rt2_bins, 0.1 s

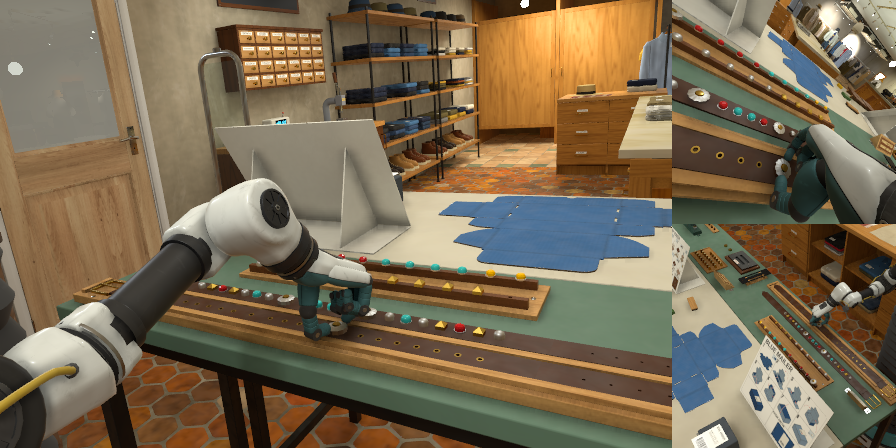R 408 -355 21, 5 -2 -100, 95 -31 5, 13, tips 17 27 107, 18 65 108, 7 45 63, -10 42 56, -22 42 51. Base. Camera -107 -703 343, 81 53 -27, 52 -85 -10

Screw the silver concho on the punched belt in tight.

0 128 128 128 129 127 89 255 128 128 128 128 128 128 128 128 128 128 128 128 128 128 128 128 128 128
